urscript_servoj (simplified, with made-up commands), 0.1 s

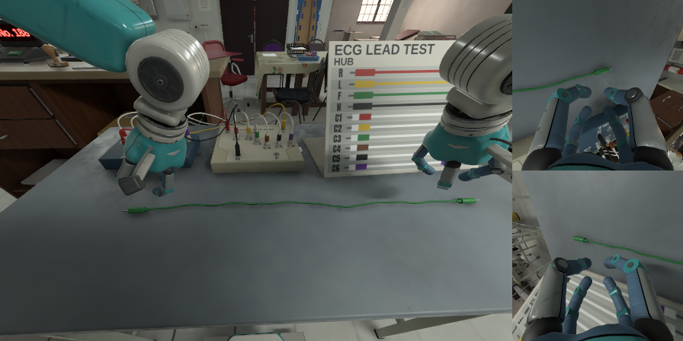R joints 93 57 -126 117 67 -71 40, 385 -375 932, 10 -49 -87, 71 64 -28, 29, tips 0 -21 123, 22 0 123, 0 22 123, -21 0 123. L joints 86 29 -106 100 78 -87 47, 397 184 922, 8 49 -87, -73 62 28, 29, tips 0 21 123, 21 0 124, 0 -22 123, -21 0 123. Torso joints 547. Base. Head -2 41. Camera 160 -3 1149, 75 -3 -66, -4 -100 0
right: servoj([1.6234, 0.9941, -2.1932, 2.0480, 1.1669, -1.2343, 0.6910])
right: rq_move(195)
right: set_thumb([0.000, -0.021, 0.123])
right: set_index([0.022, 0.000, 0.123])
right: set_middle([0.000, 0.022, 0.123])
right: set_ring([-0.021, 0.000, 0.123])
left: servoj([1.5086, 0.5033, -1.8470, 1.7531, 1.3664, -1.5171, 0.8284])
left: rq_move(196)
left: set_thumb([0.000, 0.021, 0.123])
left: set_index([0.021, 0.000, 0.124])
left: set_middle([0.000, -0.022, 0.123])
left: set_ring([-0.021, 0.000, 0.123])
set_torso([0.547])
set_base([0.000, 0.000, 0.0000])
set_head([-0.0418, 0.7219])

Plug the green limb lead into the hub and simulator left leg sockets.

right: servoj([1.5247, 0.9764, -2.1868, 1.9845, 1.1002, -1.3193, 0.5917])
left: servoj([1.4914, 0.3994, -1.8861, 1.6568, 1.3966, -1.5751, 0.7299])
left: set_index([0.022, 0.000, 0.123])
left: set_middle([0.000, -0.022, 0.124])
set_base([0.000, 0.000, 0.0002])
set_head([-0.0405, 0.7209])
